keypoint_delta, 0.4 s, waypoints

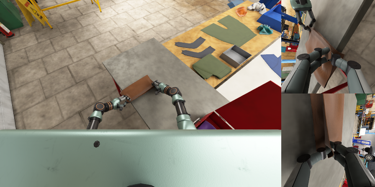R 114 753 466, -51 56 66, -34 -83 44, 0, tips 0 0 141, 12 3 145, -12 3 144. L -97 753 324, 71 50 50, -17 80 -57, 0, tips 0 3 142, 12 -4 144, -12 -4 144. Base. Head 0 63. Camera 1637, 0 89 45, 100 0 0

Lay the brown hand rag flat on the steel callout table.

R498494502503506497498495503t500486504i500510501m500511502 L500495503498507494501493505t500512503i500490502m500490502 B500500500 E500500
